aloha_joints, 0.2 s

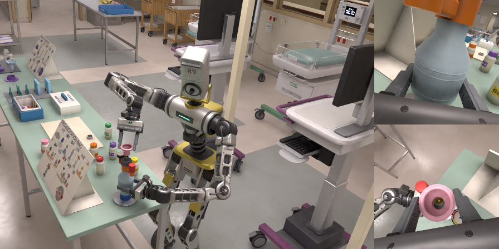R joints 119 29 -98 103 -90 61 45, 497 -4 291, 51 35 -79, 57 -82 0, 56. L joints 30 24 -37 86 -68 46 -74, 504 -6 94, 24 -97 -8, -97 -24 0, 70. Torso joints 416. Base. Camera 1434 1037 1159, -70 -54 -46, -65 76 10
[0.526, 0.427, -0.640, 1.506, -1.188, 0.810, -1.297, 0.64, 2.071, 0.499, -1.715, 1.802, -1.573, 1.067, 0.783, 0.51, 0.416, 0.000, 0.000, 0.000]

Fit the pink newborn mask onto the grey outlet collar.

[0.526, 0.428, -0.641, 1.506, -1.189, 0.810, -1.295, 0.55, 2.046, 0.484, -1.729, 1.792, -1.608, 1.044, 0.794, 0.42, 0.416, 0.000, 0.000, 0.000]
